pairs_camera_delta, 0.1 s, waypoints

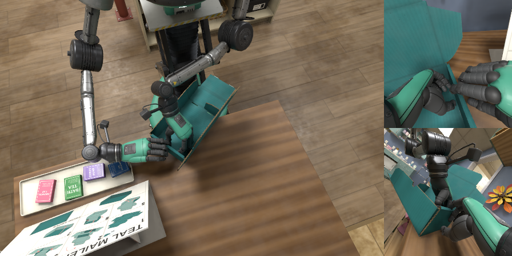R -108 74 778, 67 20 72, 74 -32 -59, 26, tips 15 29 124, 23 80 126, 4 61 125, -12 65 122, -27 67 109. L -62 69 803, -24 66 71, -84 -52 19, 30, tips 15 -25 125, 21 -69 125, 4 -69 126, -12 -69 121, -27 -72 109. Base. Camera 1598, 1 -37 -93

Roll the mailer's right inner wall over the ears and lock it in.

R: position x=+1 y=+0 z=+6 rotation rx=+0.6 ry=-0.6 rz=-0.2 grip=-15 thumb thumb_x=+0 thumb_y=+0 thumb_z=+0 index index_x=-3 index_y=-43 index_z=-12 middle middle_x=+10 middle_y=+32 middle_z=+4 ring ring_x=+0 ring_y=+0 ring_z=+0 little little_x=+0 little_y=+0 little_z=+0 | L: position x=-3 y=+3 z=+1 rotation rx=-0.1 ry=-0.1 rz=+1.1 grip=+1 thumb thumb_x=+0 thumb_y=+0 thumb_z=+0 index index_x=+2 index_y=-1 index_z=+0 middle middle_x=+0 middle_y=+0 middle_z=+0 ring ring_x=-1 ring_y=-3 ring_z=+2 | base forward=+0 left=+0 turn_left=+0.0
